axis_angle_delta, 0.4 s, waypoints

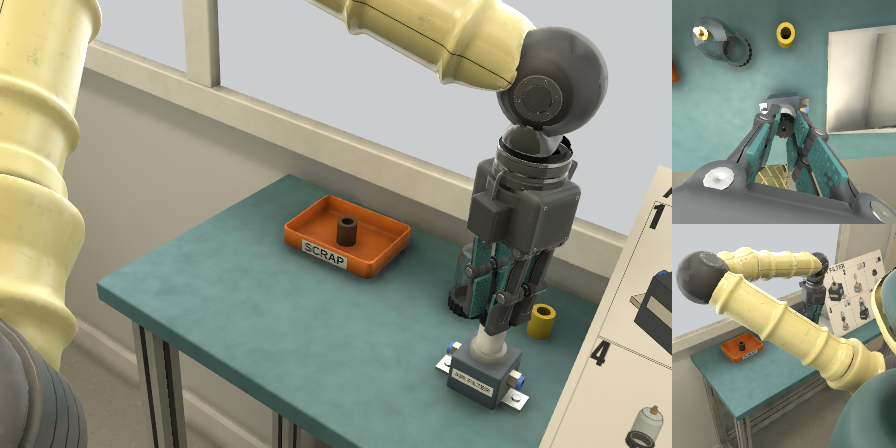R 330 -617 912, 1 0 -100, -86 -50 -1, 19. Camera -217 -425 1353, 84 -4 -54, -1 -100 5

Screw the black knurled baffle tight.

position: -0.1 0.1 -0.1; rotation: 0.00 0.02 -1.00 29.9; gripper: 3.4
